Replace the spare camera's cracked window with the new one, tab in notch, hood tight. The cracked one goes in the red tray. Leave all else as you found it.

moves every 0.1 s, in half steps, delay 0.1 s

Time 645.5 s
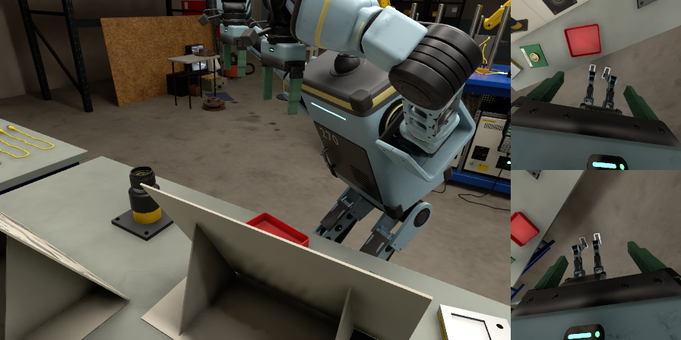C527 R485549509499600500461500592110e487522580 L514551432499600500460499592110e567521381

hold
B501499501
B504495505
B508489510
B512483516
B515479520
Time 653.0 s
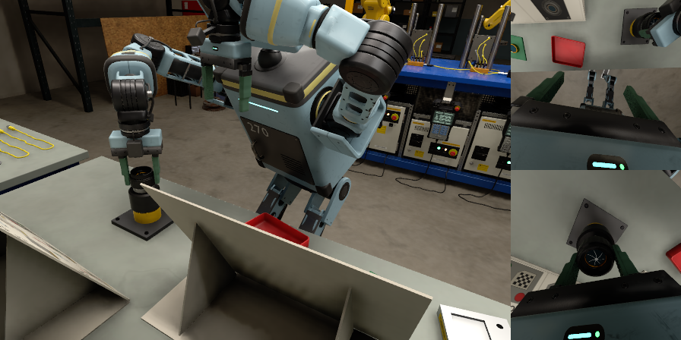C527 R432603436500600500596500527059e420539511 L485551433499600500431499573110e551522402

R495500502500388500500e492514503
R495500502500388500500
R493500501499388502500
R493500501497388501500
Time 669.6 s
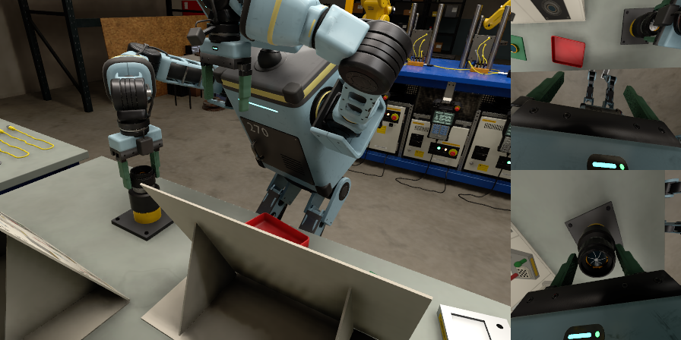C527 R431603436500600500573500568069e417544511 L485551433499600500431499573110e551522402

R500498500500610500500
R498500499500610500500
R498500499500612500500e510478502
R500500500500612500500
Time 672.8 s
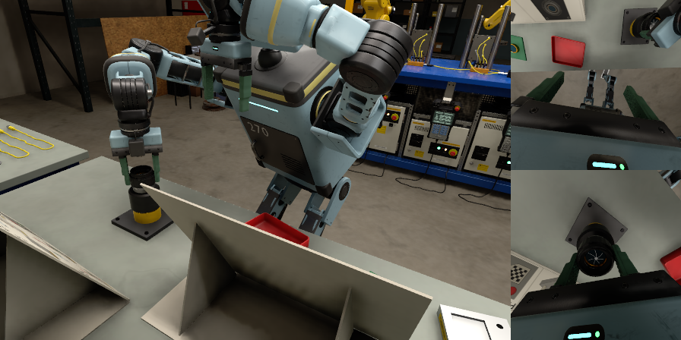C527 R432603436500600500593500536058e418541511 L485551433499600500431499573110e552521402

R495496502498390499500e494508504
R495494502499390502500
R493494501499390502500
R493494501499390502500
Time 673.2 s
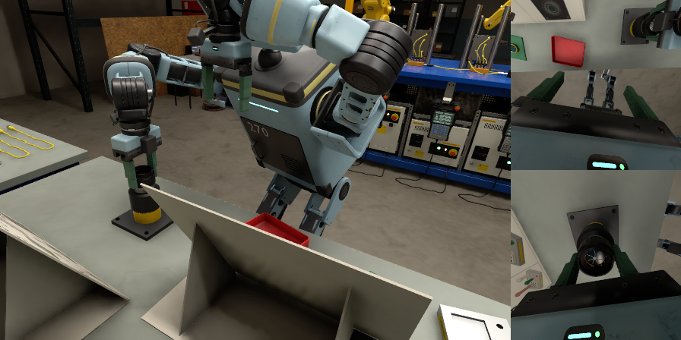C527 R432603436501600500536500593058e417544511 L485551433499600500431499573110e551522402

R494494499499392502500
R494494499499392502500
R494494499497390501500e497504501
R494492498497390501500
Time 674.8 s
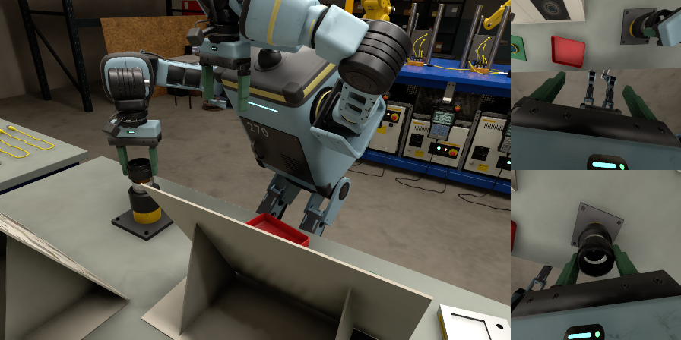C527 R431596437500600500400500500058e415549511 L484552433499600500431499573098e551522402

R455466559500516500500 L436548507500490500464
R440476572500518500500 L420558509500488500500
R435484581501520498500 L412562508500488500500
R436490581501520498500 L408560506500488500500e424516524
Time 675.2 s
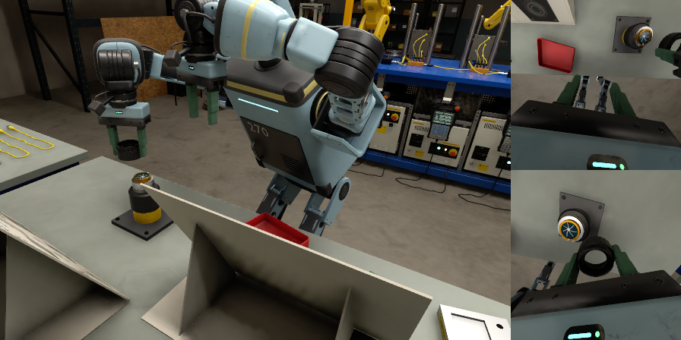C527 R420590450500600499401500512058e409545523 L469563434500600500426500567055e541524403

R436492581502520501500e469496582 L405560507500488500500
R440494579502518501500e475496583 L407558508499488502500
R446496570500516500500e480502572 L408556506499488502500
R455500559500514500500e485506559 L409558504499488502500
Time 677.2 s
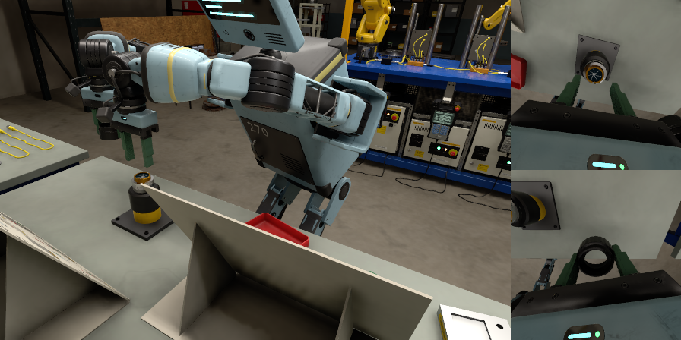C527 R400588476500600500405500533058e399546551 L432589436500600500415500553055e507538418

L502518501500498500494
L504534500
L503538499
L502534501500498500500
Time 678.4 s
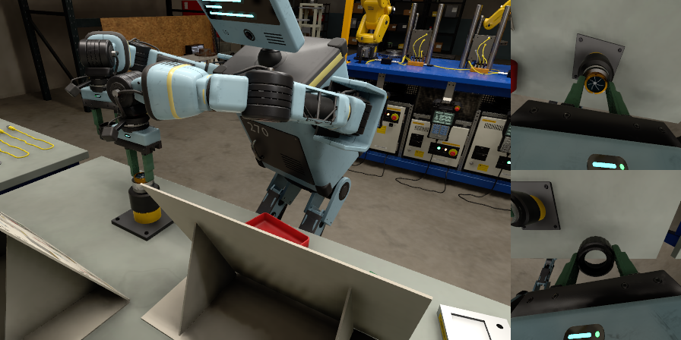C527 R400588476500600500405500533058e399546551 L432600436500600500415500552039e507543416

L500500500500500500490
L500500500500500500490
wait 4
L500488500
L500474500
L504466500500502500500
L514468497
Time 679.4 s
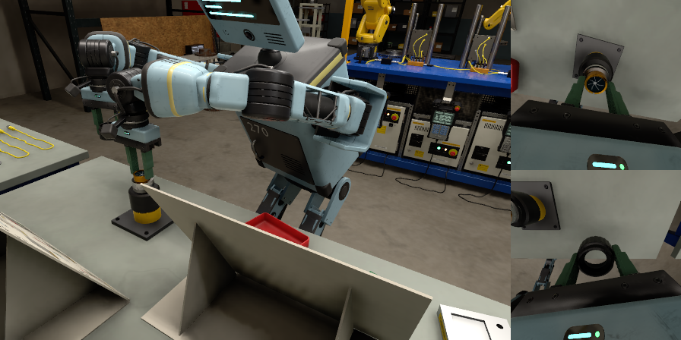C527 R400588476500600500405500533058e399546551 L432597436500600500414500552039e507542416

L540476489500506500500e534476478
L567484481500508500500
L587494475500510500500
L596506474501512498500
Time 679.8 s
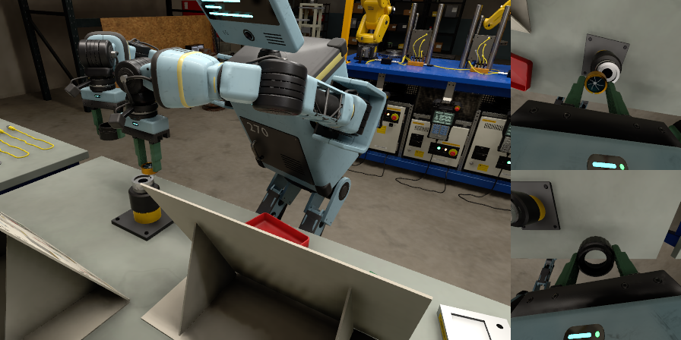C527 R400588476500600500405500533058e399546551 L440592434499600500417500555039e514537411

L599516473501512498500
L601522474501510498500e589504451
L601526474501510498500e590506458
L598526475501512498500e588512464
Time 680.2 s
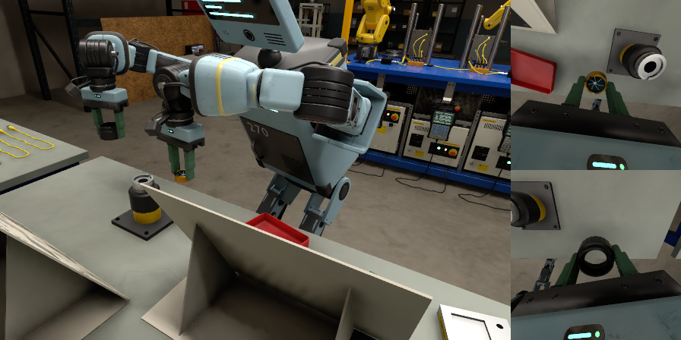C527 R400588476500600500405500533058e399546551 L462595429499600500422500562039e533538399

L596530474501512498500e590518467
L596532474501512498500
L594534475501512498500
L593538477500512500500
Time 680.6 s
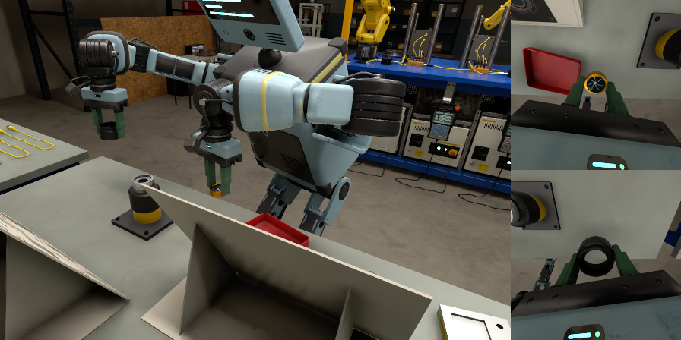C527 R400588476500600500405500533058e399546551 L483601423500600500428500569039e554541392

L591542476500510500500
L588544477501510498500
L572544481501510498500
L556542487498508499500e557524505
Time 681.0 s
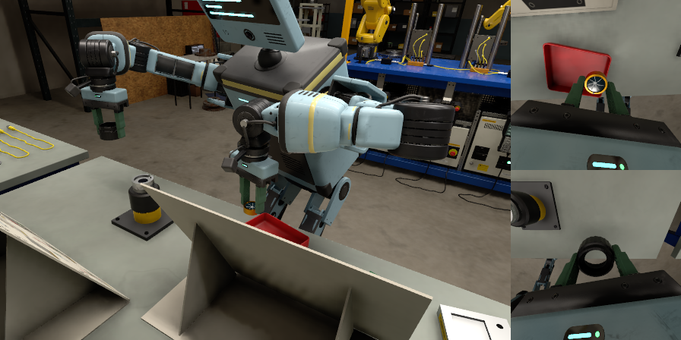C527 R400588476500600500405500533058e399546551 L503610418500600500433499575039e574550389

L534534493498506499500
L517524496
hold
L501504498
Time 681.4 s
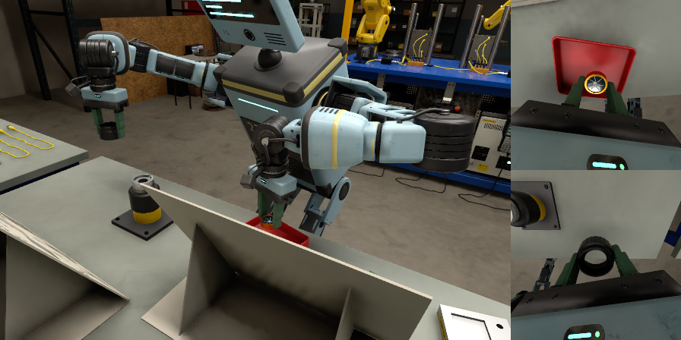C527 R400588476500600500405500533058e399546551 L511618416500600500437500578039e583554390

hold
hold
hold
L502516496
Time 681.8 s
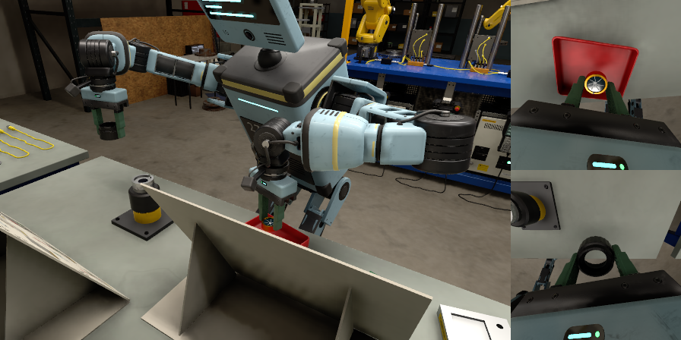C527 R400588476500600500405500533058e399546551 L511618416500600500437500578039e583555390

L504534495
L503540497502500501500
L501536498
L501532498
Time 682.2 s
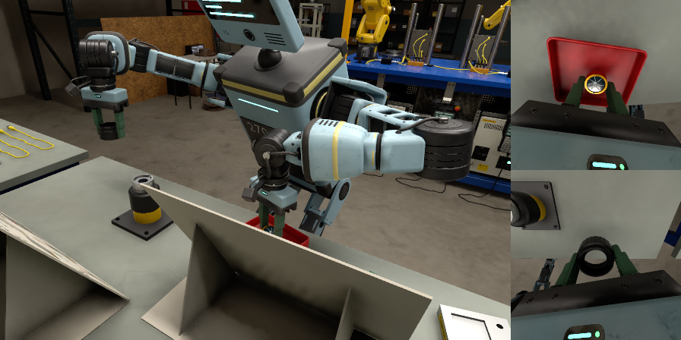C527 R400588476500600500405500533058e399546551 L512625415500600500437500578039e584557390

L500524500
L500514500
L500506500
hold
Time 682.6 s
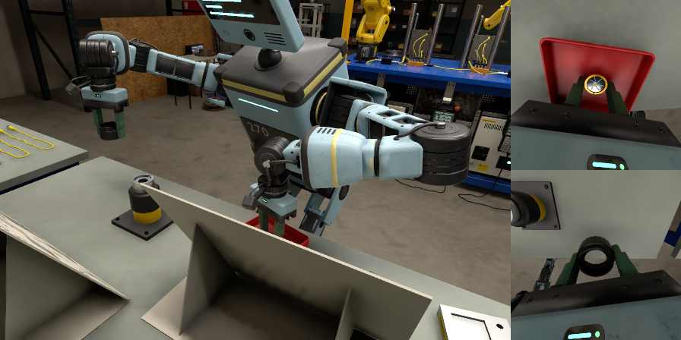C527 R400588476500600500405500533058e399546551 L512629415500600500437500578039e583559389

hold
L500506500500500500516
hold
hold
hold
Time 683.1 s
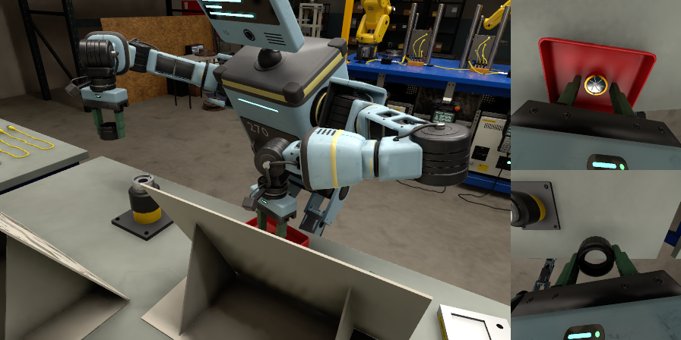C527 R400588476500600500405500533058e399546551 L512629415500600500437500578055e583560389

L500486500500502500500
L500466500
L511450490500504500500e520478509
L532444472501508498500
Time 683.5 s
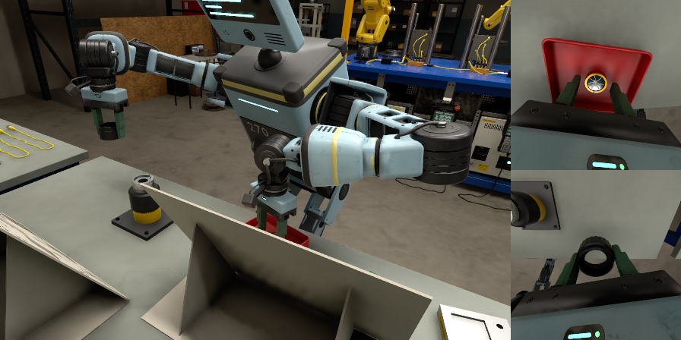C527 R400588476500600500405500533058e399546551 L512626415500600500438500578055e584559390

L550452454500512500500
L567470440500516500500
L580484432500516500500
L582492431501514498500
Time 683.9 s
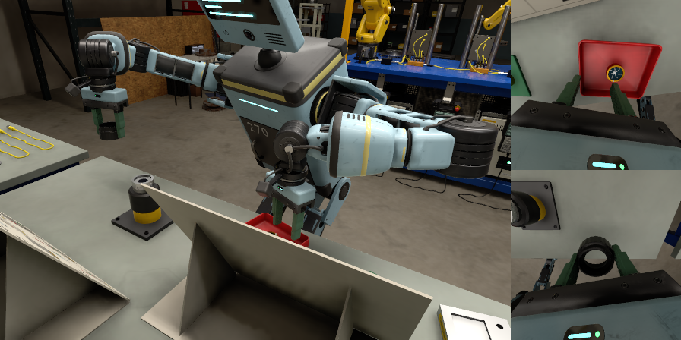C527 R400588476500600500405500533058e399546551 L522616406500600500445500583055e598559394

L583496434501514498500
L583498434500516500500
L584500436500516500500
L584500438499516497500
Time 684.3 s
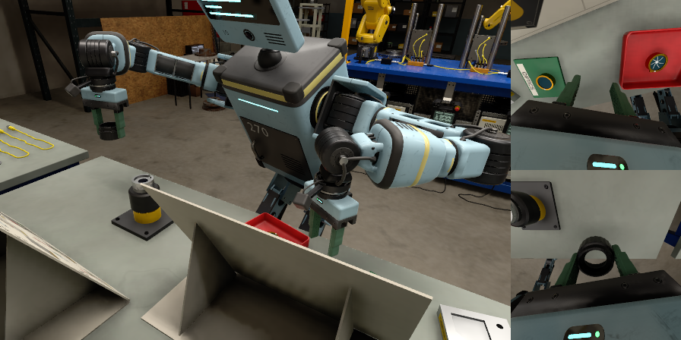C527 R400588476500600500405500533058e399546551 L540615391499600501455499589055e616567404

L579502443499514497500e538526538
L570504450498512499500e528524530
L551508463500508500500e517516521
L531512479500506500500e511510514
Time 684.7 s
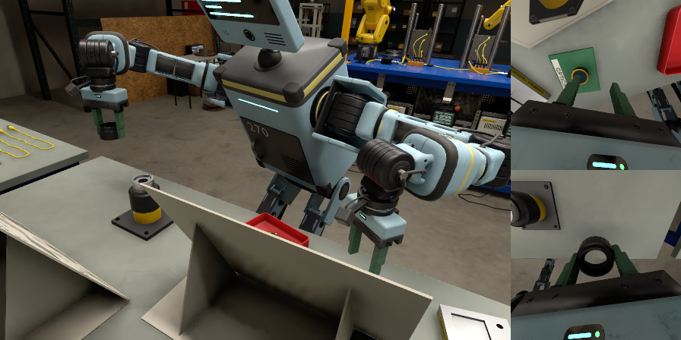C527 R400588476500600500405500533058e399546551 L557615379500600501465499593055e625573413

L516512489498504499500e504506506
hold
hold
hold
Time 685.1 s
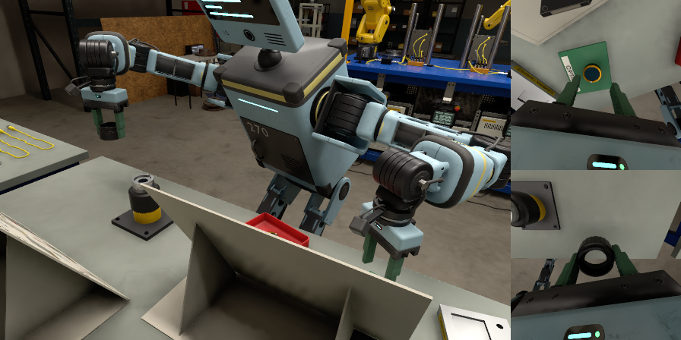C527 R400588476500600500405500533058e399546551 L562617375500600500467500595055e627574415

hold
hold
L501516494500492500500
L503532488500486500500
L502538490500488500500
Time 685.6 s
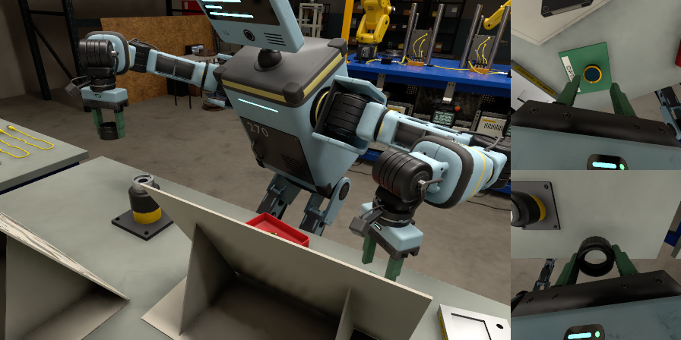C527 R400588476500600500405500533058e399546551 L562618375500600500465500594055e627574415

L502536496500494500500
L501528498
L500520500
L500512500
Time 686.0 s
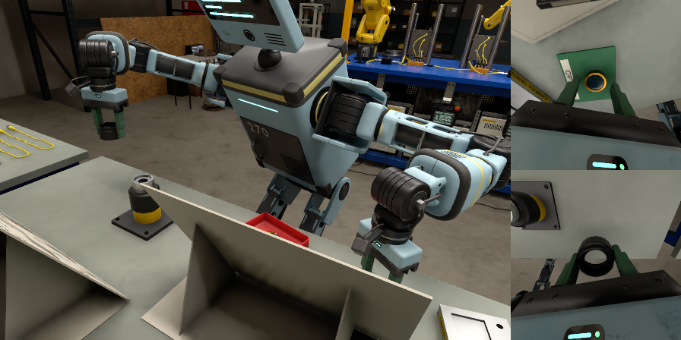C527 R400588476500600500405500533058e399546551 L562626374500600500460500592055e627574415

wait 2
L500500500500500500460
L500500500500500500460
L500500500500500500460
hold
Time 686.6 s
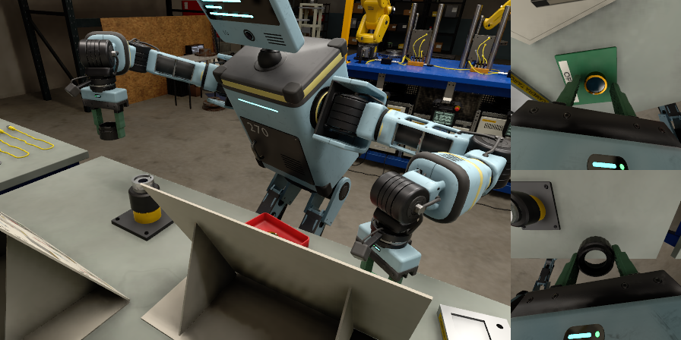C527 R400588476500600500405500533058e399546551 L562628374500600500460500592055e627574415

hold
L500500500500500500460
L500500500500500500490
L500500500500500500490
L500500500500500500490
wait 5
L495480502500498500500
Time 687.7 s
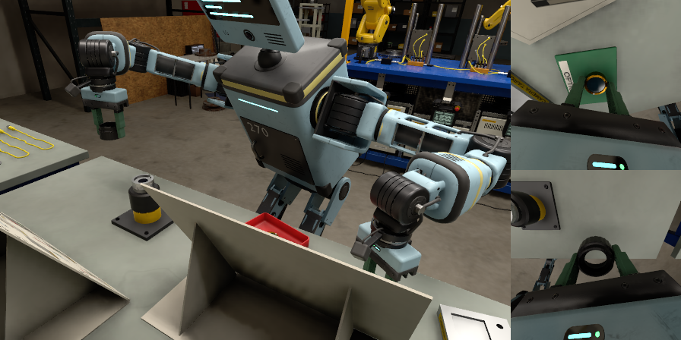C527 R400588476500600500405500533058e399546551 L562627374500600500460500592039e627574415

L484462506500496500500
L459456519500494500500
L434456530500490500500
L417458540500488500500
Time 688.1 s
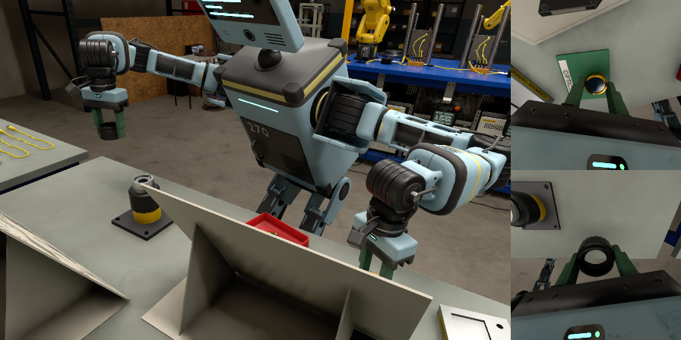C527 R400588476500600500405500533058e399546551 L558621375500600500457500590039e625573413

L411466544500488500500
L408470545500488500500
Re501500498 L409472543500488500500e431458453
L407474543500488500500e425452457
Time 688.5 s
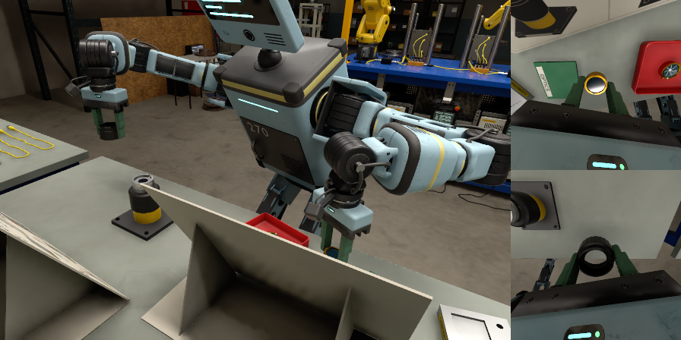C527 R400588476500600500405500533058e399546551 L539613385500600500449500586039e613566403

L407474545499488502500e416452462
L406476546501488503500
L407474545502488501500
L407476545500490500500
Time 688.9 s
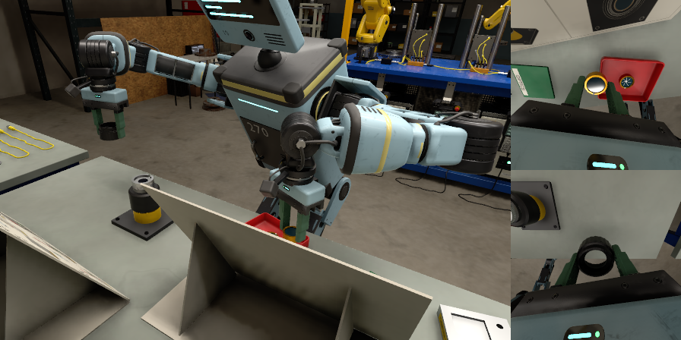C527 R400588476500600500405500533058e399546551 L518607395500600500442500581039e596556394

L407478545499490502500
L407476545499488502500e403460493
L407476545500488500500e400458500
L407478545500488500500e399466506
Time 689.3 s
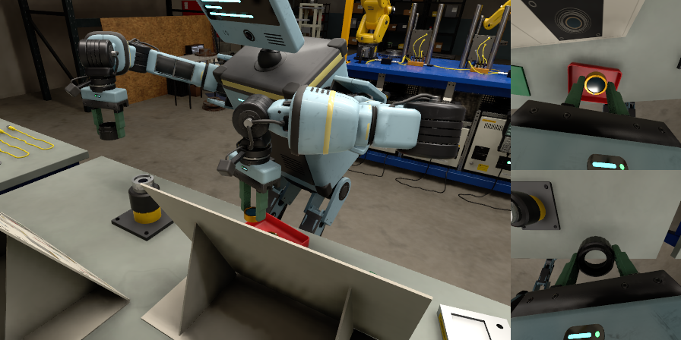C527 R400588476500600500405500533058e399546551 L498602404500600500435500576039e574547390

L405478544501488503500e400472513
L405478544499488502500e400476520
L407476545499488502500e404478526
L407478545500488500500e405480533
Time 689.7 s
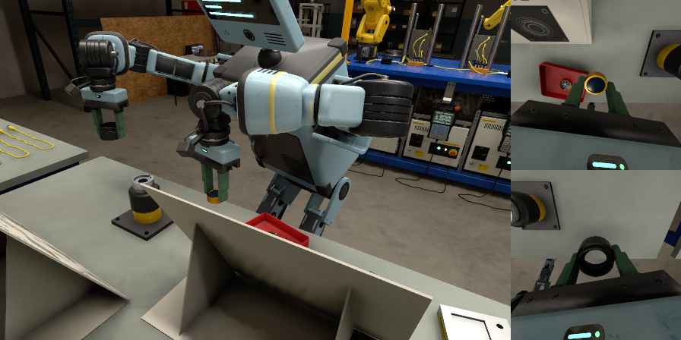C527 R400588476500600500405500533058e399546551 L477597414500600500428500569039e551540393

L407478545500490500500e409480539
L407480545499490502500
L406482546499488502500
L407484545499488502500
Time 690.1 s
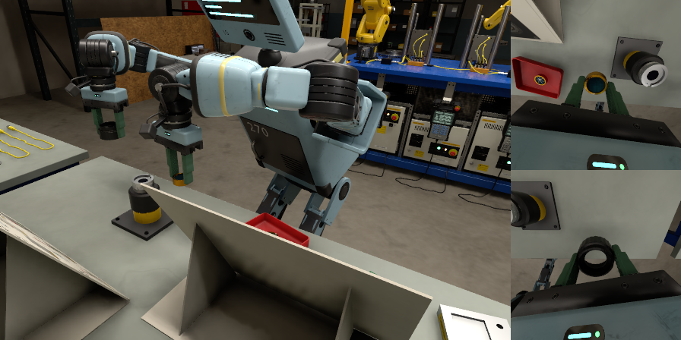C527 R400588476500600500405500533058e399546551 L457592424500600500422500563039e530536401

L407486543499488502500
L418496539499490502500e426504560
L434506532500492500500e442506553
L462518516
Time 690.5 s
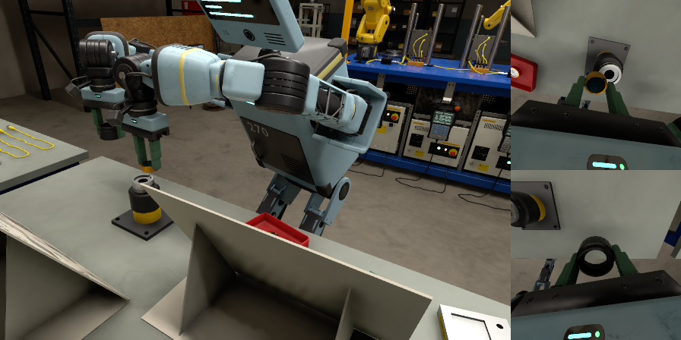C527 R400588476500600500405500533058e399546551 L437590434500600500417500556039e511537414

L485530504499498502500
L496532498499498502500
L500526500
L502514501
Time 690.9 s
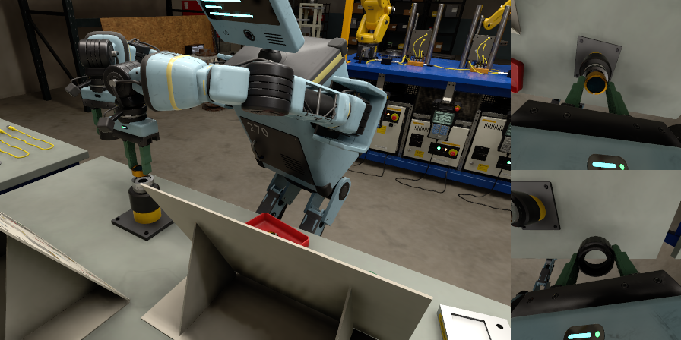C527 R400588476500600500405500533058e399546551 L432595436500600500416500554039e507540417

hold
hold
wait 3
L499502502
L501506503
